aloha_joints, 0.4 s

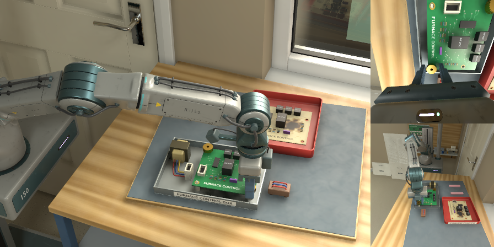R joints 10 59 36 54 -31 76 -172, 732 58 54, 0 -1 -100, -20 98 -1, 34. Torso joints 514. Base. Camera 999 -872 1122, -31 68 -67, 93 37 -5
[0.173, 1.022, 0.626, 0.939, -0.548, 1.325, -3.009, 0.31, 0.514, 0.000, 0.000, 0.000]

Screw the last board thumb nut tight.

[0.256, 1.079, 0.859, 0.943, -0.754, 1.381, -3.012, 0.31, 0.512, 0.000, 0.000, 0.000]
